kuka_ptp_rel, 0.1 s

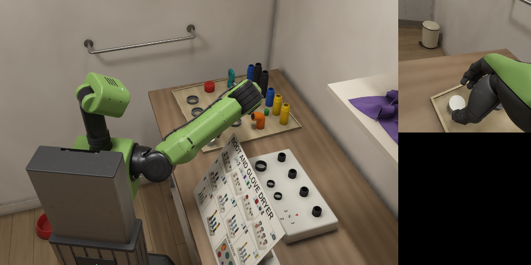R joints -35 132 98 51 92, 446 -293 75, -20 12 -97, 42 91 2, 52, tips 15 13 124, 24 80 125, 6 80 125, -10 40 66. Torso joints 537. Base. Camera -792 -426 1187, 74 11 -67, 13 -99 -2

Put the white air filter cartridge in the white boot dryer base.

PTP_REL {A1 -0.47, A2 -0.54, A3 0.47, A4 -1.54, A5 0.55}
GRIP(52.2)
